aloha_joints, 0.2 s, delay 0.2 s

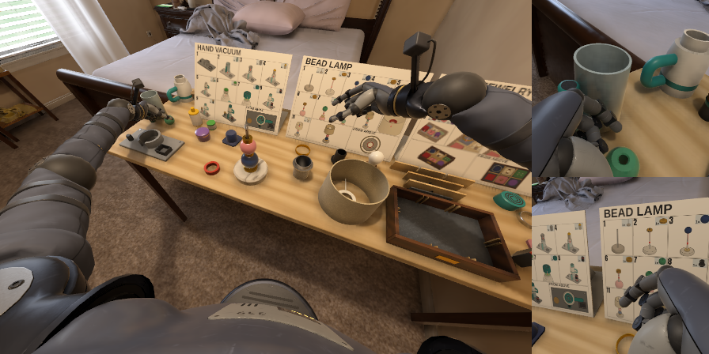R joints 88 56 -78 113 69 -45 91, 579 -101 243, 11 76 -64, 99 -14 0, 43, tips 15 7 125, 15 87 126, 6 44 74, -10 40 66, -21 39 59. L joints 64 49 -55 37 74 -30 51, 749 572 50, 57 -39 -72, -57 -82 0, 39, tips 15 -10 124, 15 -84 126, 6 -44 74, -10 -40 65, -21 -38 59. Torso joints 574. Base. Camera 124 12 508, 60 10 -79, 16 -99 0
[1.112, 0.861, -0.963, 0.650, 1.300, -0.528, 0.886, 0.40, 0.015, -0.010, 0.124, 0.015, -0.084, 0.126, 0.006, -0.044, 0.074, -0.010, -0.040, 0.065, -0.021, -0.038, 0.059, 1.543, 0.980, -1.366, 1.970, 1.209, -0.783, 1.589, 0.45, 0.015, 0.007, 0.125, 0.015, 0.087, 0.126, 0.006, 0.044, 0.074, -0.010, 0.040, 0.066, -0.021, 0.039, 0.059, 0.574, 0.000, 0.000, 0.000]

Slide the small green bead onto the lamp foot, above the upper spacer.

[1.081, 0.816, -0.935, 0.575, 1.344, -0.483, 0.802, 0.41, 0.015, -0.010, 0.124, 0.015, -0.084, 0.126, 0.006, -0.044, 0.074, -0.010, -0.040, 0.066, -0.021, -0.039, 0.058, 1.543, 0.981, -1.366, 1.970, 1.209, -0.783, 1.589, 0.45, 0.015, 0.007, 0.125, 0.015, 0.087, 0.126, 0.006, 0.044, 0.074, -0.010, 0.040, 0.065, -0.021, 0.039, 0.059, 0.574, 0.000, 0.000, 0.000]
